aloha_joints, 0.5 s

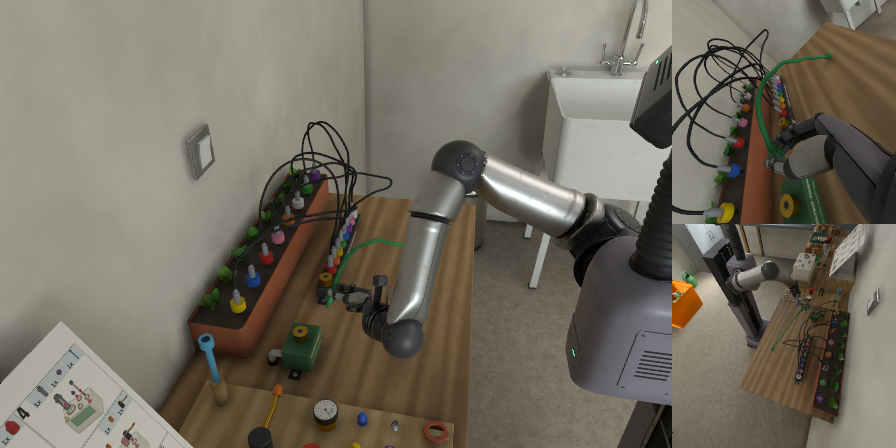R joints 120 2 40 108 66 97 80, 536 -97 146, 97 -24 -5, -23 -86 -45, 11, tips 15 26 105, 20 49 106, 5 50 105, -8 36 46. Torso joints 732. Base. Camera 327 625 808, 22 -80 -56, -97 -23 -5
[2.098, 0.039, 0.693, 1.878, 1.153, 1.688, 1.391, 0.14, 0.015, 0.026, 0.105, 0.020, 0.049, 0.106, 0.005, 0.050, 0.105, -0.008, 0.036, 0.046, 0.732, 0.000, 0.000, 0.000]

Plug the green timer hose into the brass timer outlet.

[2.010, -0.143, 0.458, 1.694, 0.897, 1.566, 1.060, 0.00, 0.016, 0.054, 0.093, 0.017, 0.034, 0.100, 0.004, 0.037, 0.099, -0.008, 0.036, 0.047, 0.732, 0.000, 0.000, 0.000]
